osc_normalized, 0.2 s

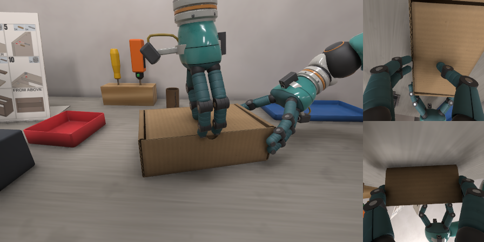R 486 -262 44, 4 82 -57, -100 6 1, 126, tips 0 -81 142, 12 75 146, -12 81 142. L 452 -137 88, -2 -11 -99, 100 -7 -2, 51, tips 0 36 145, 12 -32 147, -12 -33 147. Base. Head -16 23. Camera 194 -25 206, 88 -25 -40, -27 -96 0

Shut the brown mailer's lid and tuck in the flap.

[0.000, 0.000, 0.000, 0.000, 0.000, 0.000, -1.00, 0.000, -0.018, -0.006, 0.000, 0.017, -0.010, 0.000, 0.000, 0.000, -0.001, 0.002, 0.005, 0.000, 0.000, 0.000, 0.26, 0.000, -0.008, -0.001, 0.000, 0.000, 0.000, 0.000, 0.000, 0.000, 0.000, 0.000, 0.000, 0.000, 0.000]
